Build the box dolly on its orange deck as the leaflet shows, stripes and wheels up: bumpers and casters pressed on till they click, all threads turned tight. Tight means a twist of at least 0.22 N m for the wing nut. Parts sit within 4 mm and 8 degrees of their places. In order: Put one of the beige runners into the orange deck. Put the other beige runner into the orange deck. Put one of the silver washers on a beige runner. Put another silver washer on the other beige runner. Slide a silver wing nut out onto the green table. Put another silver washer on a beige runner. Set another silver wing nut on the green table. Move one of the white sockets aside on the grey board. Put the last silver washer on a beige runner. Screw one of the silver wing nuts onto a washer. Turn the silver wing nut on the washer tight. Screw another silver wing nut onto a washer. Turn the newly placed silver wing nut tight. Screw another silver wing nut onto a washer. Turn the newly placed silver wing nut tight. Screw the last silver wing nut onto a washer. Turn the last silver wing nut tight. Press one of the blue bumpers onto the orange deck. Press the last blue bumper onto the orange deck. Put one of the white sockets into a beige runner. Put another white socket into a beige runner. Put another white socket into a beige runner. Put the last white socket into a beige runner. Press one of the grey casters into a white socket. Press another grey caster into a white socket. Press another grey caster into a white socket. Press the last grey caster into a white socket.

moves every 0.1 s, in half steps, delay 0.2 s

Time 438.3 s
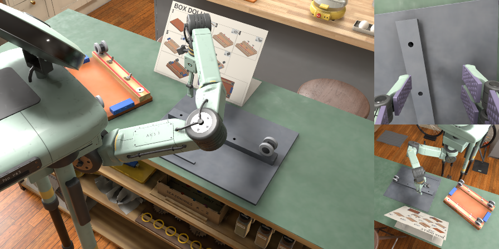C544 R515719518502600499564499577060e516685433

R599508417499494502500e479494439
R599506417500494500500e483498450
R598506419500494500500e489512458
R597506420500494500500
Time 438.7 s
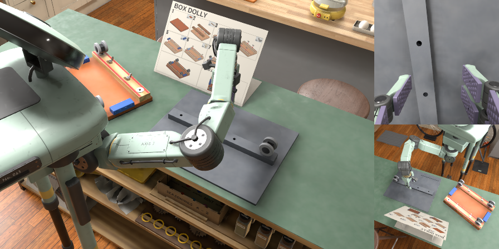C544 R537720500501600499560500580060e512685417

R595508419500494500500
R585506428498494499500e493498486
R575506438498494499500e491484495
R558502452e496488499
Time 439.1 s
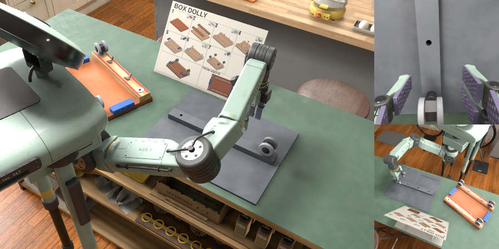C544 R558722482499600500556500583060e510688410

R540502466e500498500
R520502486500498497500
hold
R502500501
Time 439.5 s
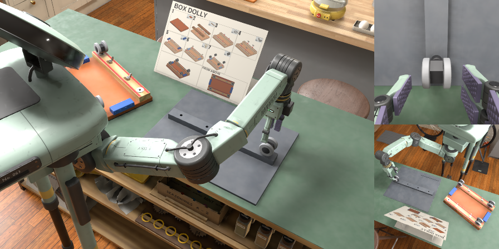C544 R571722470499600500554500584060e510687409

R500500500500500500500
hold
hold
R500516503
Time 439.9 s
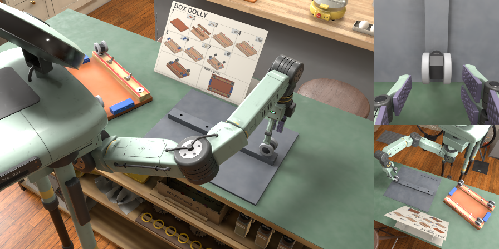C544 R571723470500600500553500585060e510687409

R500536503
R500550500
R498552499
R499550502
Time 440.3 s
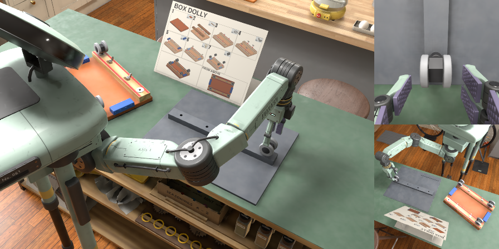C544 R571726470500600500553500585060e510689409

R500540500
R500522500
hold
hold
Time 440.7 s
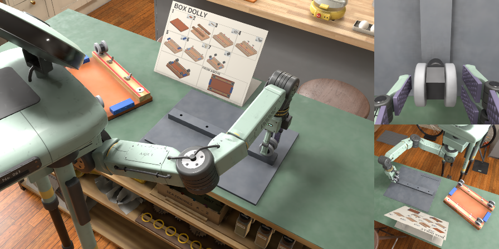C544 R571737470500600500553500585060e510694406

R500500500500500500467
hold
hold
hold
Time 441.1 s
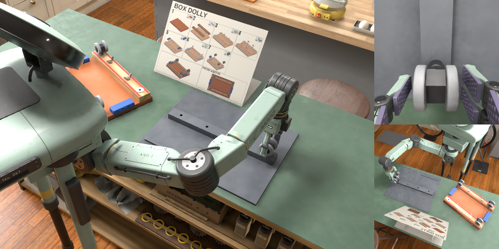C544 R571738470500600500553500585059e510694406

hold
hold
hold
hold
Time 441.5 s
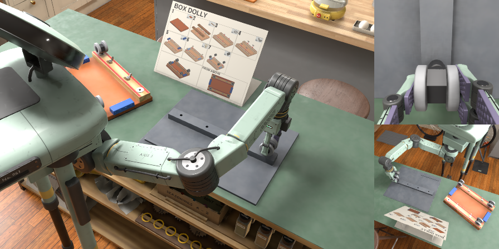C544 R571738470500600500553500585043e510694406

hold
hold
R500486500
R500468500
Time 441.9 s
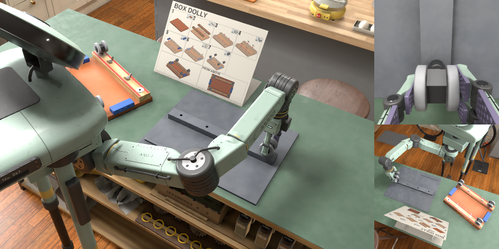C544 R571738470500600500553500585042e510694406

R496454502
R492452506500502500500
R472464520500504500500
R446484535500506500500
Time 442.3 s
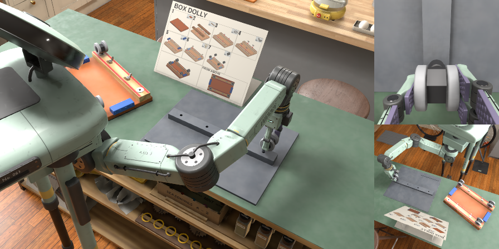C544 R571730471500600500553500585042e510691407

R422494549500506500500
R405492560500508500500
R397492566499510502500
R394492569500510503500
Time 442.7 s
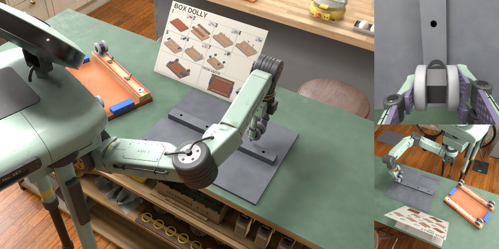C544 R558727479501600500557500582042e509688407

R393494571503510503500
R395492568502510501500
R392492568500510503500e500468537
R390492571500510503500
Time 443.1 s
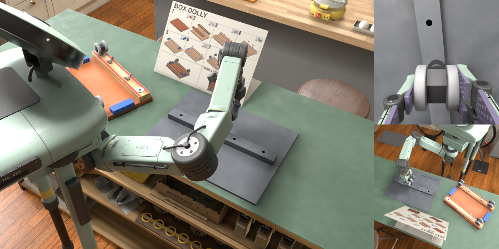C544 R535725494501600500563499578042e508684409

R394492569502510501500e515492553
R393492571502510501500e521500564
R395494568500510503500e519498572
R395494568500510503500e518502582
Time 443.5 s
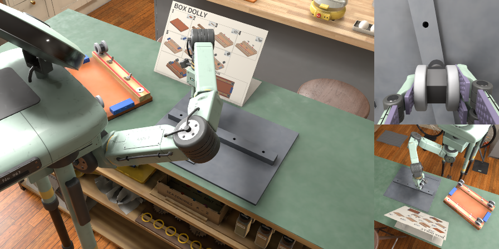C544 R512724509501600500569500572042e509678419

R391492569502510501500e510494589
R395492568502510501500e508500597
R395492568502510501500e501500602
R397494569502510501500e497508609
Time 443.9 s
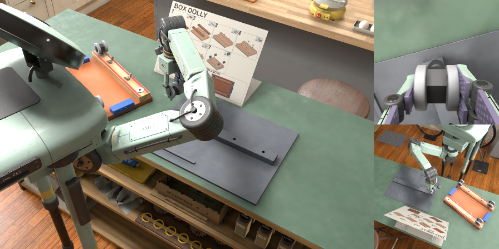C544 R489722524500600500574500567042e513677436

R401494565500508500500e487502606
R414494555500508500500e479490588
R436496540502506501500e484500566
R459496525502504501500e495518549
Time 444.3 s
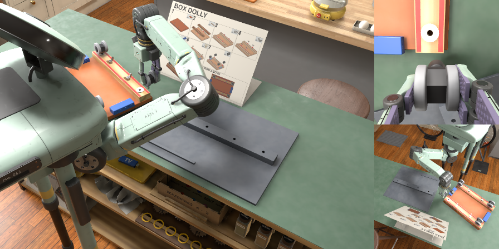C544 R467721538500600499579500562042e512677459

R482498511e502520525
R496500505
R500500500
hold
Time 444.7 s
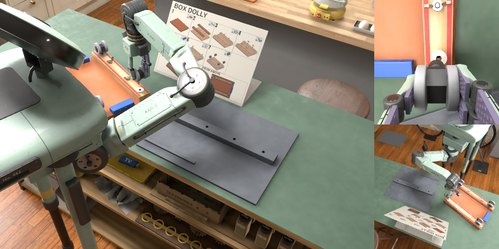C544 R460720543500600500580500560042e510679471

hold
R504512501500500497500
R506526502498500496500
R505532504
R503528503498500499500
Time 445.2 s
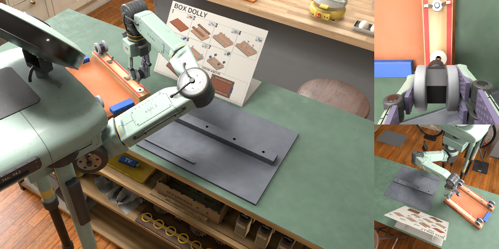C544 R460721543501600500580500560042e510679471

R502518501
R500508500
R500508500
R500512500
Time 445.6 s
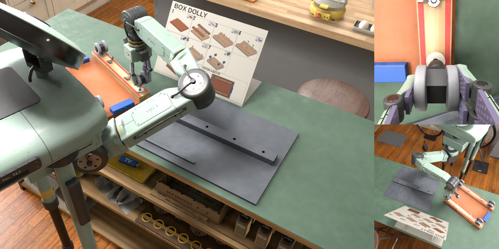C544 R461727544502600498580499560042e510681472

hold
hold
hold
hold
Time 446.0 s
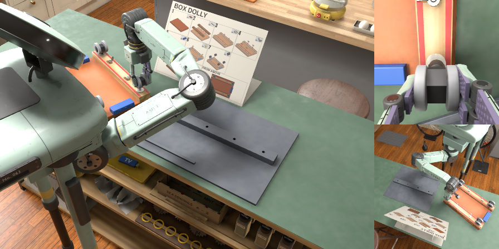C544 R461729544502600498580499560042e511682472

R500508500
R500516500
R500522500
R500524500
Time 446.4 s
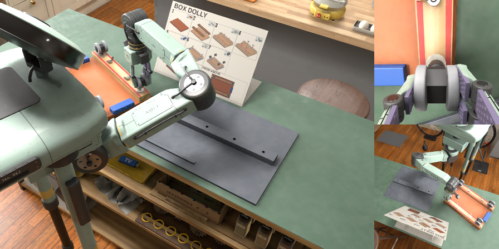C544 R461730544502600498580499560042e511682472

R501524498
R503522500
R502516501
R502506501
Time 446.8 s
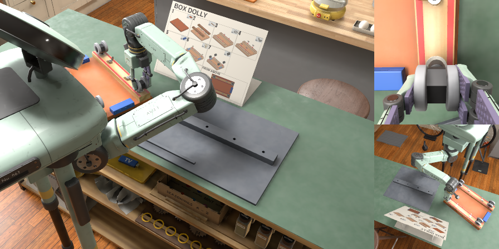C544 R461733544501600500580499560042e512684472

R502498501
R502492501
R502490501
hold
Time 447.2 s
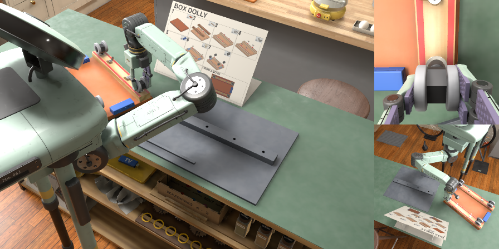C544 R461733544501600499580499560042e512684471

hold
hold
R503494500
R503498500498500499511
R501498498
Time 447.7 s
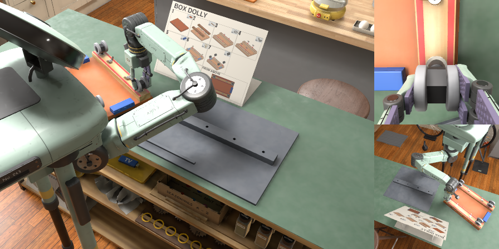C544 R461733544501600499580499560042e512684471

hold
hold
R500502500
hold
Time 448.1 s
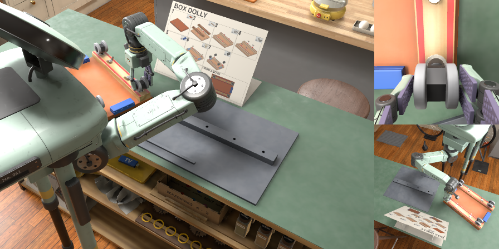C544 R461733544502600499580499560053e512684472

hold
R500488500
R500472500500500500540
R500448497500500500540
R497426495500500500540
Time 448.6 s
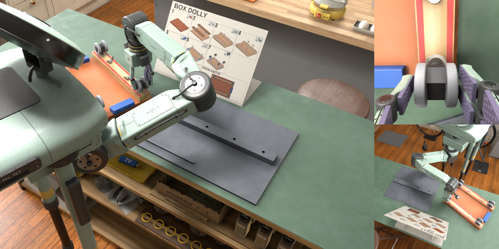C544 R461731544502600499580499560053e511683472

R497406492502500501539
R498400490
R498402490500500503500
R496416489500500503500
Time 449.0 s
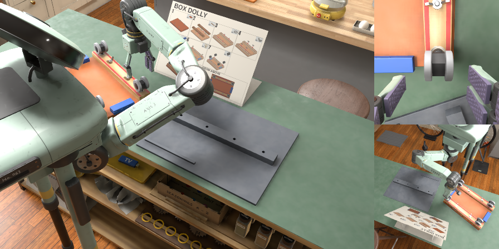C544 R460714543501600500580499560078e509677471

R498442493
R498464496
R498484499
hold
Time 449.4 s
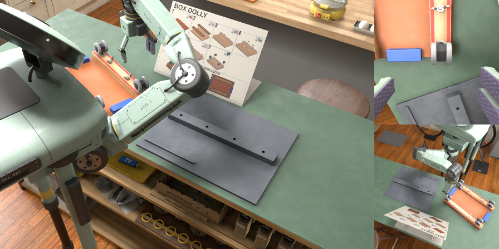C544 R460698541500600500580500560097e505670469

hold
hold
hold
hold
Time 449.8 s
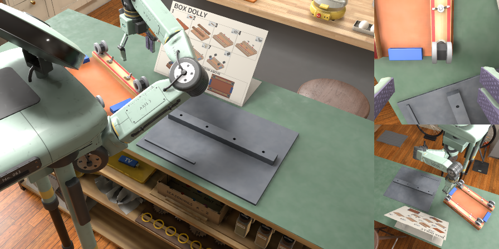C544 R460697541500600500580500560097e504669470

hold
hold
hold
hold
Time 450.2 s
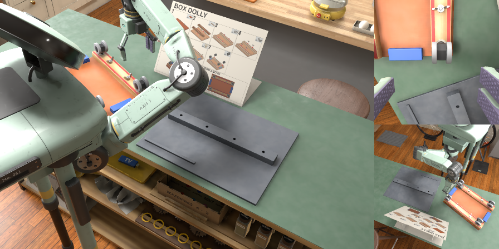C544 R460697541500600500580500560097e504669470

hold
hold
hold
hold
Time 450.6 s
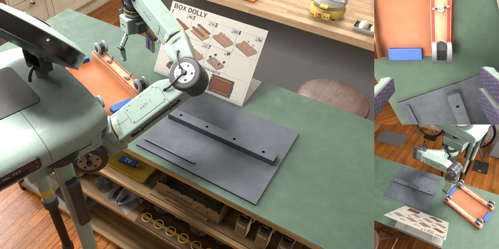C544 R460697541500600500580500560097e504669470

done
